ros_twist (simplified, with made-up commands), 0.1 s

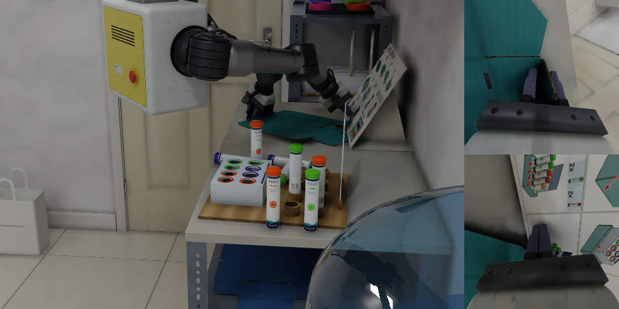R 744 33 909, 66 -16 -73, 63 -41 66, 0. L 504 267 884, -9 44 -89, -19 87 45, 20. Base. Camera -741 -1607 1528, 49 80 -34, 85 -53 0

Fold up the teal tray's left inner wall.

right_twist: {linear: {x: 0.000, y: 0.000, z: 0.000}, angular: {x: 0.00, y: 0.00, z: 0.00}}
right_gripper: {position: 0.005}
left_twist: {linear: {x: 0.016, y: 0.006, z: -0.003}, angular: {x: 0.00, y: 0.00, z: 0.00}}
left_gripper: {position: 0.020}
cmd_vel: {linear: {x: 0.000, y: 0.000}, angular: {z: 0.00}}
